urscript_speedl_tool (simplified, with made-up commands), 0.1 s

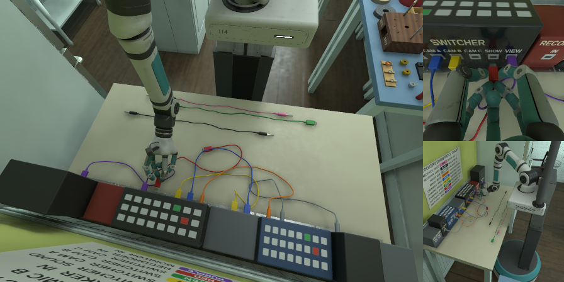R -237 676 175, -19 60 -77, -48 63 61, 22, tips 0 -28 146, 27 -9 147, 6 7 145, 12 -17 93, -7 -3 145. Base. Camera 735, -6 91 41, 100 7 0

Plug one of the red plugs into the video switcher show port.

speedl(in_tool([0.017, -0.026, 0.024, -0.10, 0.07, -0.01]), a=5)
rq_move(243)
set_thumb([0.000, 0.000, 0.000])
set_index([0.000, 0.000, 0.000])
set_middle([0.000, 0.000, 0.000])
set_ring([0.000, 0.000, 0.000])
set_little([0.000, 0.000, 0.000])
set_base([0.000, 0.000, 0.00])
